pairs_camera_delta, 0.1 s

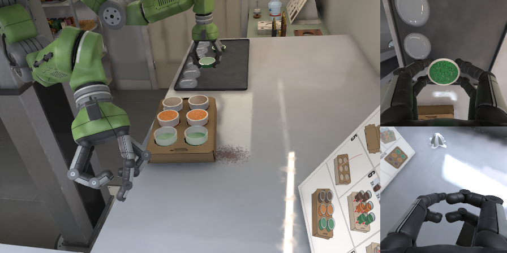R -113 107 509, 31 94 -16, -93 27 -23, 0, tips 0 0 147, 18 11 108, -18 11 108, -18 -11 108. L 64 -239 1175, 10 82 57, 98 1 -18, 40, tips 18 29 147, 18 -27 146, -18 -27 146, -18 28 147. Base. Camera 545, -9 -82 -56

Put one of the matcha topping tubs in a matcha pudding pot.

R: position x=+0 y=+0 z=+0 thumb thumb_x=+0 thumb_y=+0 thumb_z=+0 index index_x=+0 index_y=+0 index_z=+0 middle middle_x=+0 middle_y=+0 middle_z=+0 ring ring_x=+0 ring_y=+0 ring_z=+0 | L: position x=-19 y=+30 z=-53 rotation rx=-0.7 ry=-0.5 rz=+0.0 grip=-1 thumb thumb_x=+0 thumb_y=+0 thumb_z=+0 index index_x=+0 index_y=+0 index_z=+0 middle middle_x=-1 middle_y=+0 middle_z=+0 ring ring_x=+0 ring_y=+0 ring_z=+0 | base forward=+0 left=+0 turn_left=+0.0
